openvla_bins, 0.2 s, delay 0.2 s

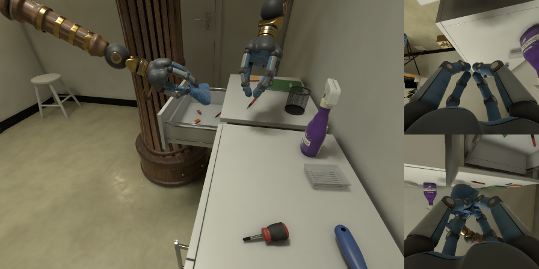R -39 -188 772, 88 28 38, 19 -95 25, 6, tips 0 -13 178, 14 -1 179, -2 14 176, -19 2 179. L 168 -144 647, -25 97 -3, 87 24 44, 13, tips 0 16 179, 16 0 179, -1 -16 179, -17 0 179. Camera 1223, -1 -81 -59

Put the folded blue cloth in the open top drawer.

129 111 154 125 102 119 0 128 128 128 128 128 128 128 128 128 128 128 128 128 128 128 128 128 128 17 128 128 128 128 128 128 128 128 128 128 128 128
